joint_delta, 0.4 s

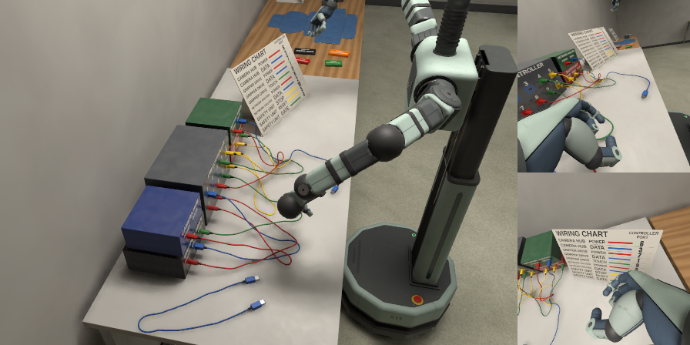R joints 153 62 39 91 63 -43 2, 481 -317 1156, -9 84 -53, 65 -35 -68, 14, tips 14 20 91, 14 58 91, 6 36 62, -8 34 55. L joints 113 61 20 70 18 -70 -94, 405 400 902, -47 -33 -82, -62 78 4, 15, tips 14 -20 91, 14 -59 92, 5 -37 62, -8 -34 56. Torso joints 763. Base. Camera 325 1371 1867, 18 -74 -65, -97 -22 -1

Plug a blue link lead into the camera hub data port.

R501501500501501500500501t500500500i500501500m500500500r500500500 L439451489438447415446499t500500500i500500500m500500500r500500500 B500500500
